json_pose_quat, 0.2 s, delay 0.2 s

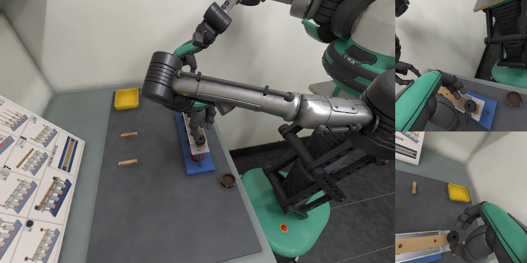R 533 -221 195, 1 0 -100, 82 -57 1, 29, tips 18 26 124, 24 67 125, 6 72 125, -10 42 56, -22 41 51. L 536 58 199, 0 0 -100, 66 75 0, 32, tips 14 -24 124, 24 -72 125, 6 -69 124, -10 -42 57, -22 -41 51. Base. Camera 619 402 551, -15 -69 -71, -98 21 0
{"right": {"position": [0.533, -0.221, 0.195], "rotation": [0.001, 0.886, 0.464, 0.005], "gripper": 0.029, "thumb": [0.018, 0.026, 0.124], "index": [0.024, 0.067, 0.125], "middle": [0.006, 0.072, 0.125], "ring": [-0.010, 0.042, 0.056], "little": [-0.022, 0.041, 0.051]}, "left": {"position": [0.536, 0.058, 0.199], "rotation": [0.000, 0.351, 0.936, 0.002], "gripper": 0.032, "thumb": [0.014, -0.024, 0.124], "index": [0.024, -0.072, 0.125], "middle": [0.006, -0.069, 0.124], "ring": [-0.010, -0.042, 0.057], "little": [-0.022, -0.041, 0.051]}, "base": [0.000, 0.000, 0.000]}

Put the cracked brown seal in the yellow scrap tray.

{"right": {"position": [0.515, -0.138, 0.209], "rotation": [0.001, 0.826, 0.563, 0.003], "gripper": 0.058, "thumb": [0.015, 0.011, 0.124], "index": [0.024, 0.083, 0.125], "middle": [0.006, 0.084, 0.125], "ring": [-0.010, 0.041, 0.062], "little": [-0.022, 0.040, 0.057]}, "left": {"position": [0.531, 0.145, 0.226], "rotation": [-0.002, 0.107, 0.994, 0.000], "gripper": 0.046, "thumb": [0.015, -0.016, 0.124], "index": [0.024, -0.077, 0.125], "middle": [0.006, -0.077, 0.125], "ring": [-0.010, -0.041, 0.064], "little": [-0.021, -0.038, 0.058]}}
